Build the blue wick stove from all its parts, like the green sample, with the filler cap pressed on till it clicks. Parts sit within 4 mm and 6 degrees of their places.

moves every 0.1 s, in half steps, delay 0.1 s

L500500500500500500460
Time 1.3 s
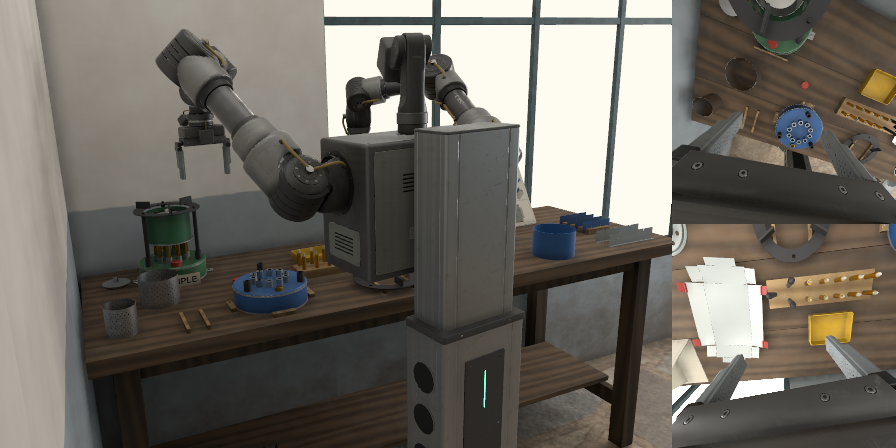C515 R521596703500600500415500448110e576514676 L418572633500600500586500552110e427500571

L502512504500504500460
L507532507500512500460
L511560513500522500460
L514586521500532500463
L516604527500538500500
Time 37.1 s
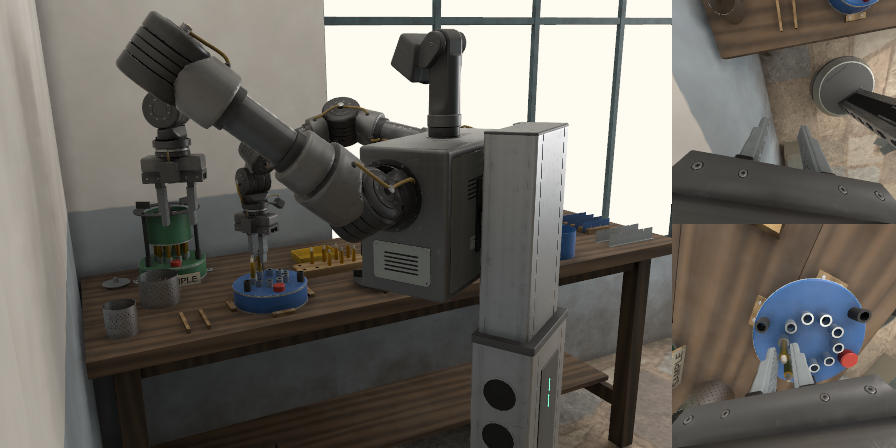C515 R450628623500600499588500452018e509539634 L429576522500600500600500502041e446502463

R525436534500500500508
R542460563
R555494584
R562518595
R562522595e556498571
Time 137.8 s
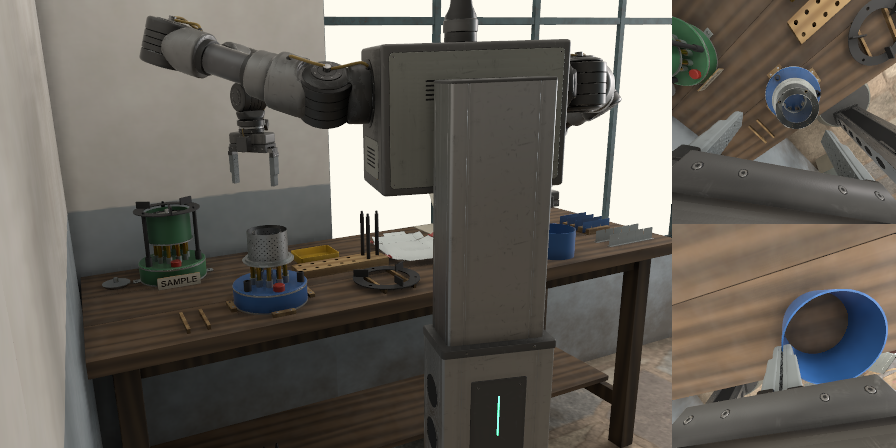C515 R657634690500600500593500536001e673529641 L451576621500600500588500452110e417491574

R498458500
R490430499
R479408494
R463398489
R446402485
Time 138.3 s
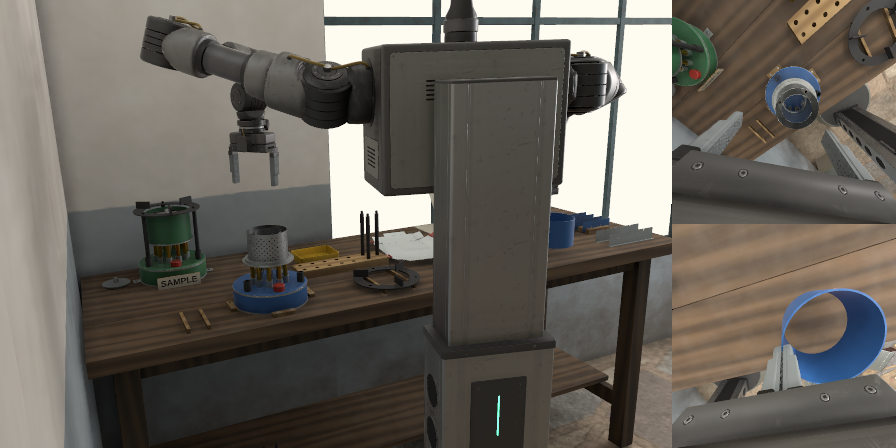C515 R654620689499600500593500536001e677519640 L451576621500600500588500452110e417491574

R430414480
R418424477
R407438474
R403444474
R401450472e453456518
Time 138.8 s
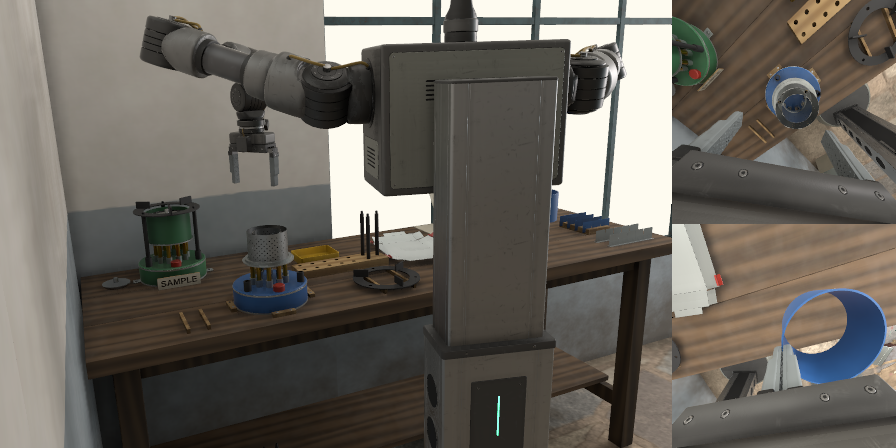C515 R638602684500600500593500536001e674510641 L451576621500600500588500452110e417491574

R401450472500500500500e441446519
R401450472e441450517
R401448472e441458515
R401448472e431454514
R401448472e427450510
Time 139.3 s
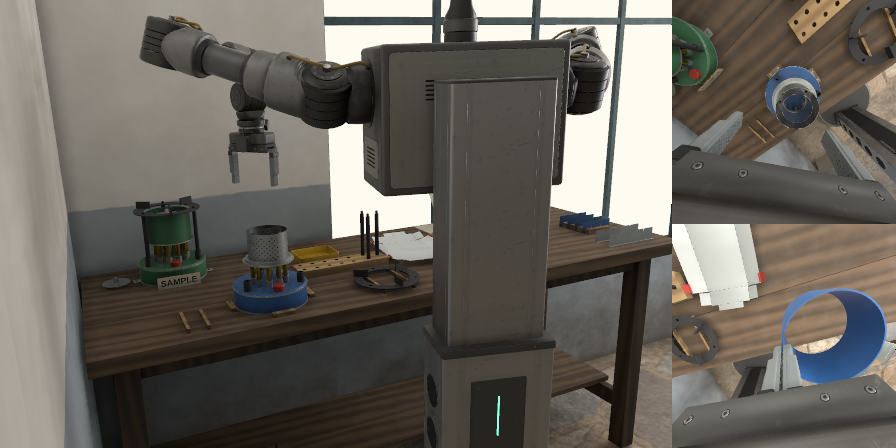C515 R614590677500600500593500536001e661499645 L451576621500600500588500452110e417491574

R403450472e426456508
R401448472e424452503
R401448472e418450499
R403450472e417454495
R407452474e421464495
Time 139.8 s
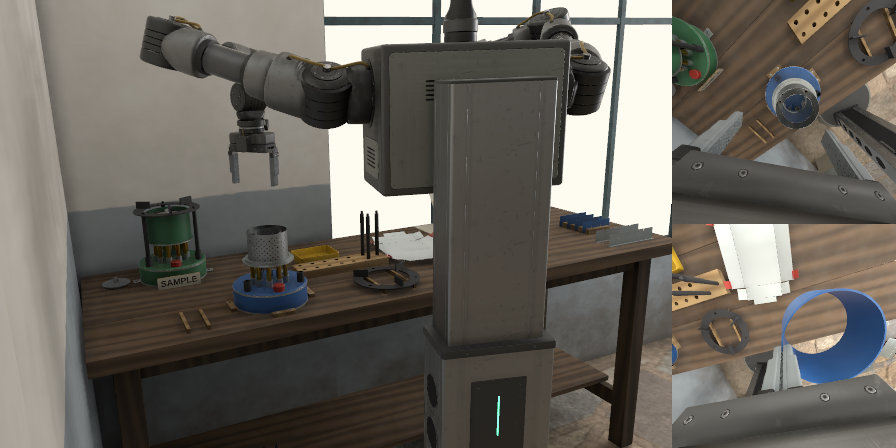C515 R589577671500600500593500536001e642487646 L451576621500600500588500452110e417491574

R418458477e431474494
R440480483e449488496
R465502491
R488510495
hold
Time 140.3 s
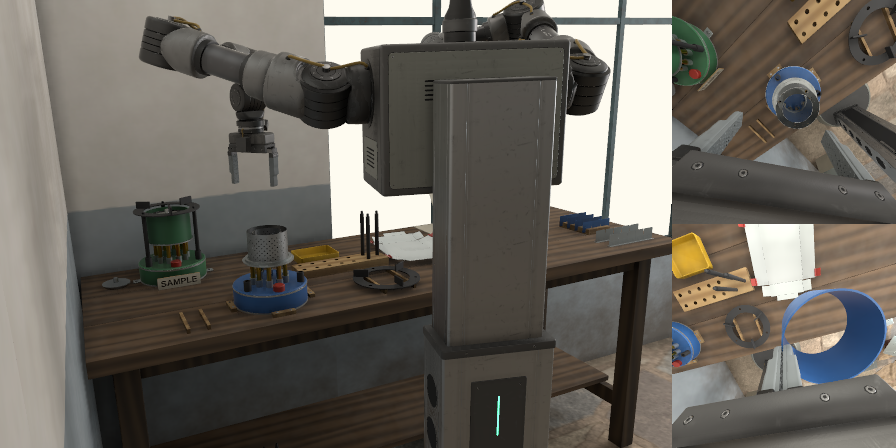C515 R571570665500600500593500536001e627482645 L451576621500600500588500452110e417491574

R502500500
hold
hold
B500500503
B500500510
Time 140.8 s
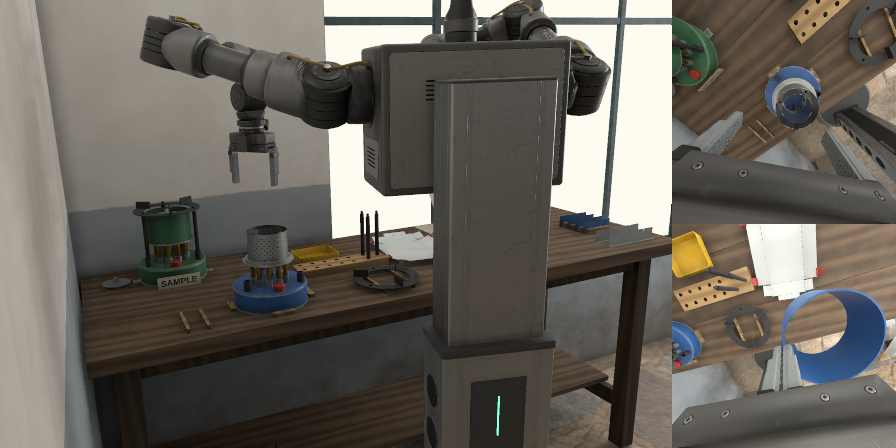C515 R571571665499600500593501536001e627482645 L451576621500600500588500452110e417491574

B500500522
B500500535
R496498498 L496500496 B500500547
R494498497 B500500556
B500500564
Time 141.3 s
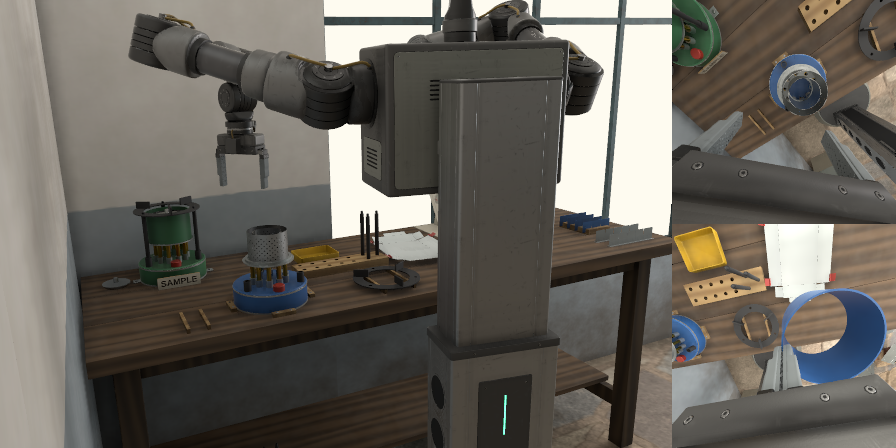C515 R559571665499600500589501545001e616482651 L444576610500600500592500461110e414491560

R498498498 L500500496 B500500571
B500500577
B500500580
B500500581
B500500581
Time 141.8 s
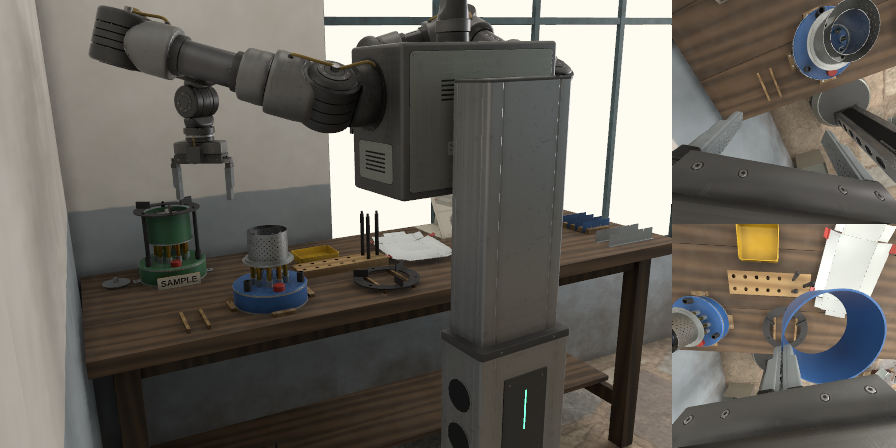C515 R520571657500600500573501568001e575482660 L426576571500600500599500488110e412491509

B500500578
B500500574
B500500569
B500500562
B500500553
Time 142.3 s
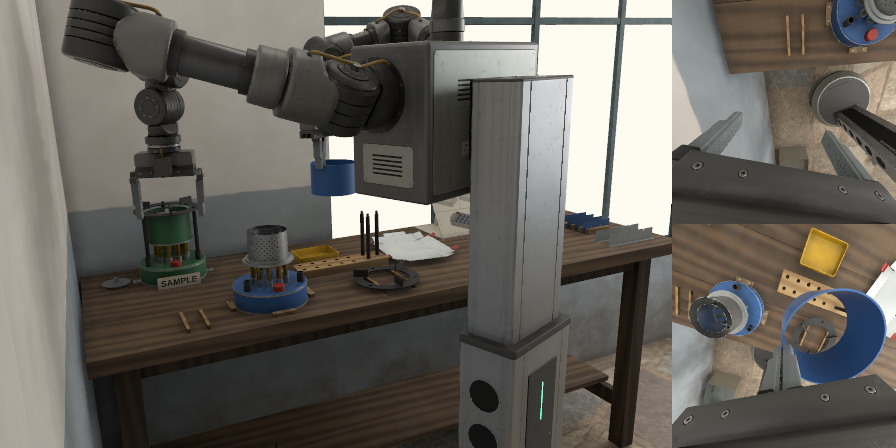C515 R490571641500600500554500584001e547482658 L420576535500600500599500513110e420491476

B500500541
R502500504 L500498504 B500500531
R504500504 B500500519
hold
R504500504 L502500504
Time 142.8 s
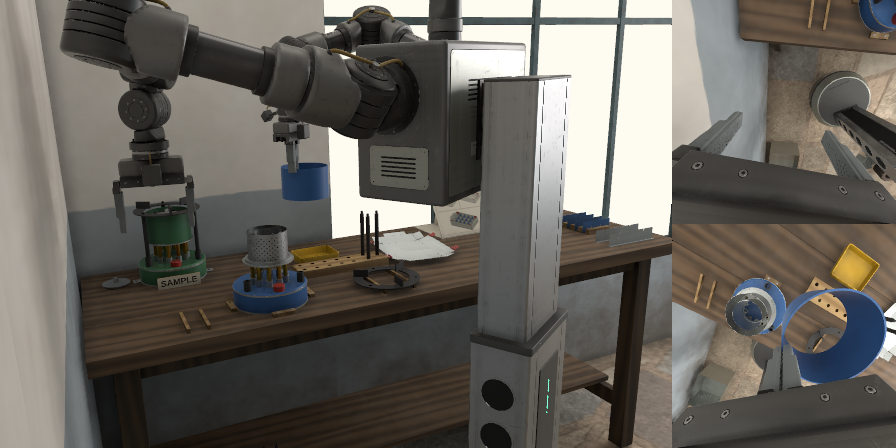C515 R475571629500600500541500591001e529482654 L421576514500600500596500527110e429491456

hold
hold
hold
R500498498
hold
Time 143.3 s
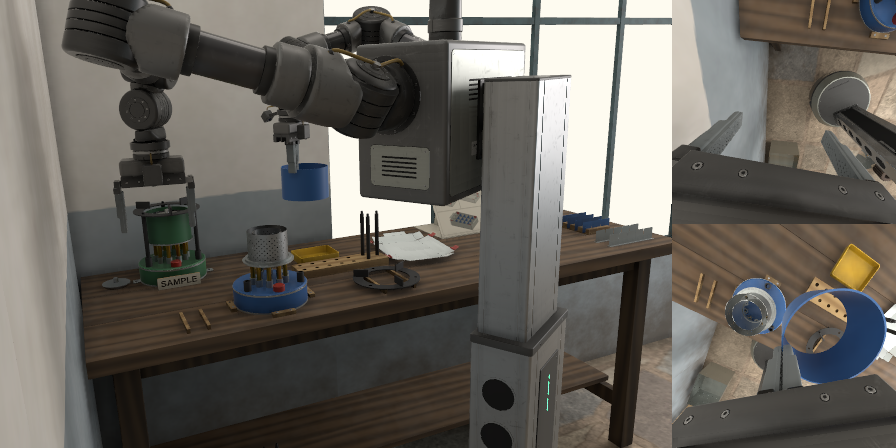C515 R475571630500600500541501591001e529482655 L421576514500600500596500527110e429491457

hold
R500500498
R489504485500498500500
R473508466500496500500
R455512442502494500500
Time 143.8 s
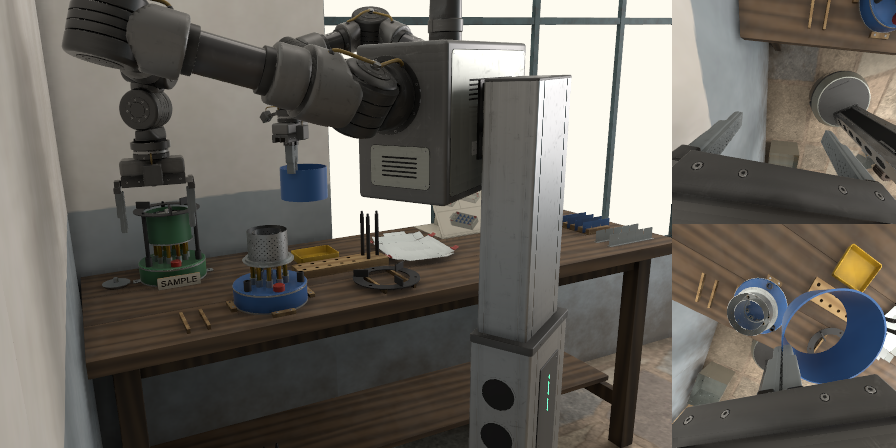C515 R474571628500600499541501591001e528483654 L421576515500600500596500527110e429491457

R441516423502494500500
R432520410502492500500
R430522410500492500500
R437530417500492500500
R446536430500492500500
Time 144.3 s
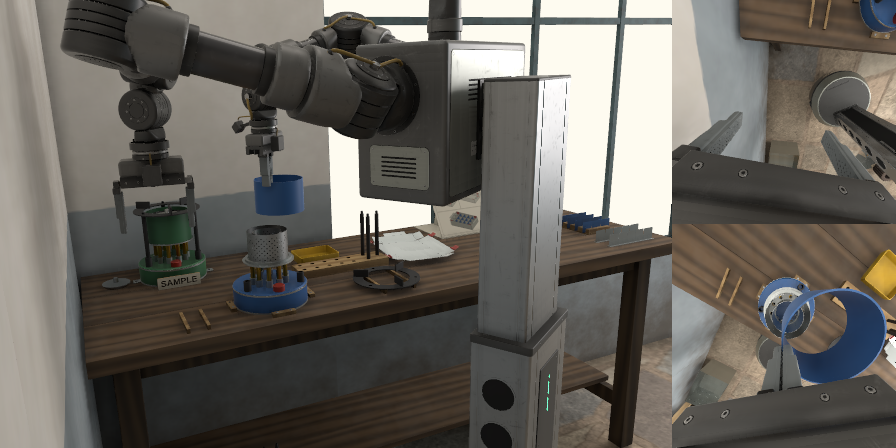C515 R459576608500600500535500594001e514487637 L421576514500600500596500527110e429491457

R466540455
R484536479
R498522496
R500508502
hold
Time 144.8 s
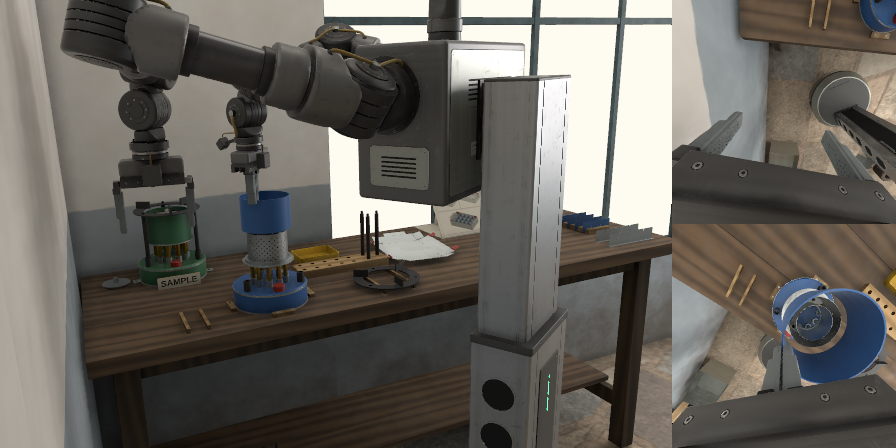C515 R453584600500600500532500595001e506495625 L421576514500600500596500527110e429491457

hold
hold
R502518498502500502500
R504540500504500504500
R508564499506500505500
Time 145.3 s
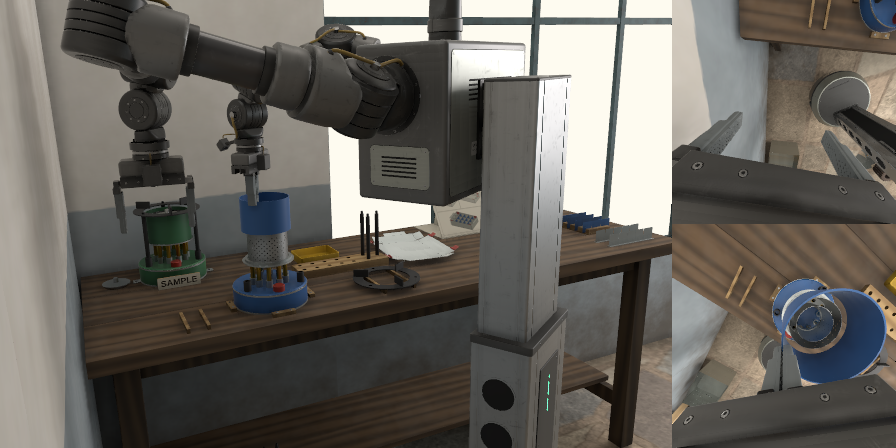C515 R453586600499600501532500595001e506495626 L421576514500600500596500527110e429491457

R508570499505500508500
R506562497503500508500e497532508
R506544499503500506500
R504522498
hold
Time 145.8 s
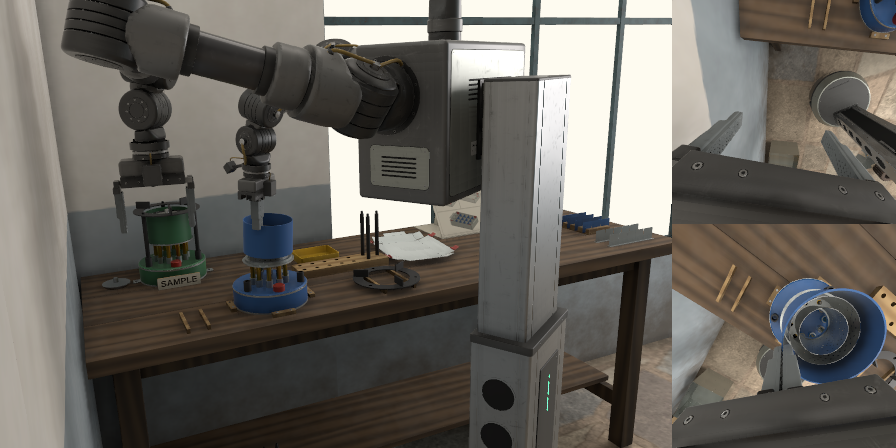C515 R454601600494600504532499595001e505504627 L421576514500600500596500527110e429491457

R500500500
hold
hold
R502502500
R502506500
R502508500
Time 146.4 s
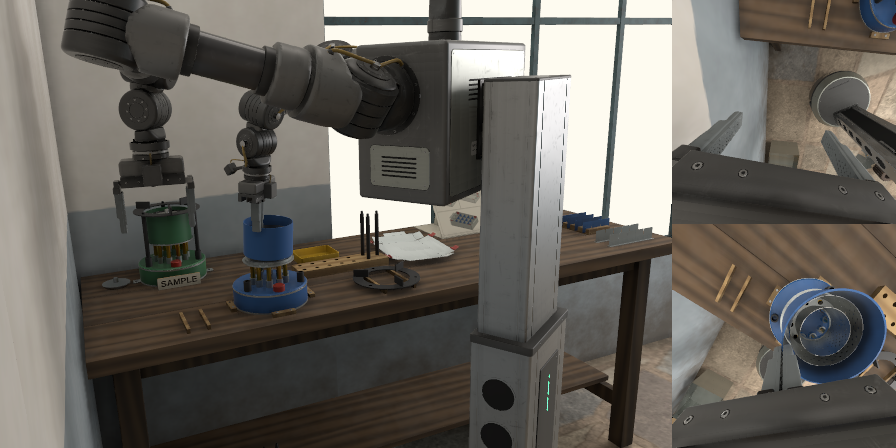C515 R454601600494600504532499595001e504505627 L421576514500600500596500527110e429491457

R500508500
R498506502
R496504502
R494500503500498498500
R496502500497498494500
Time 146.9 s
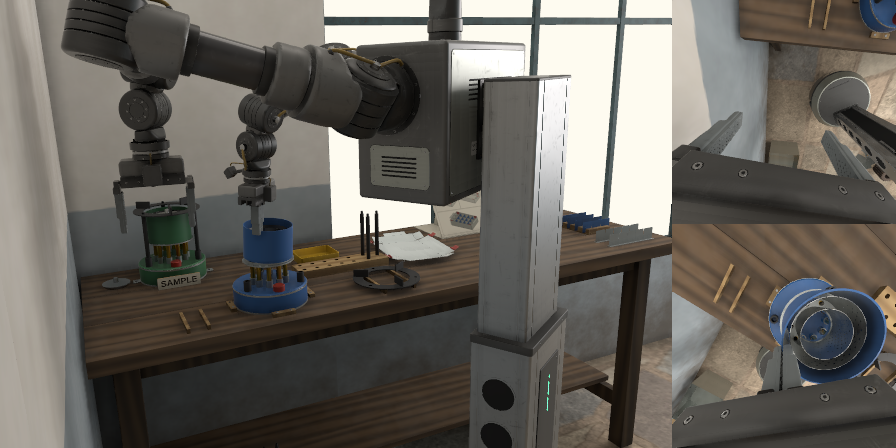C515 R453603600494600503532499595001e504506627 L421576514500600500596500527110e429491457

R496504502497500492500
R496506502497500492500
R496504502497500492512
hold
hold
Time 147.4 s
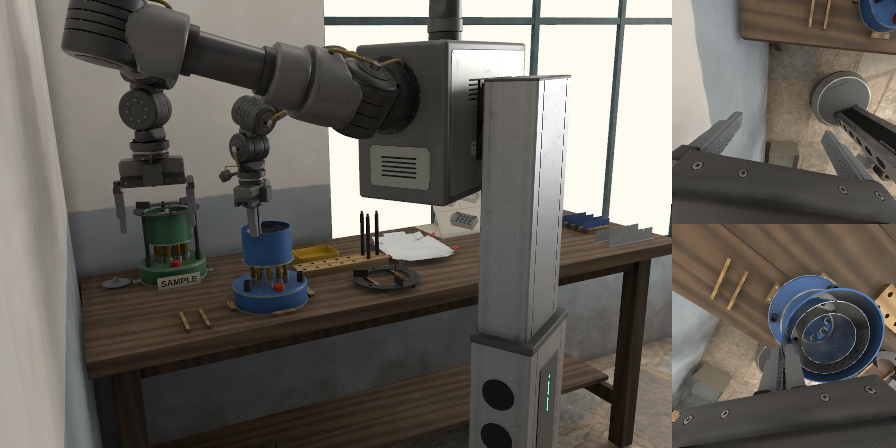C515 R452604600500600501532499595013e503508624 L421576514500600500596500527110e429491457

hold
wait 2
R502480502
R508460505500502502519
R530448524502510504500
R558452543503518506500
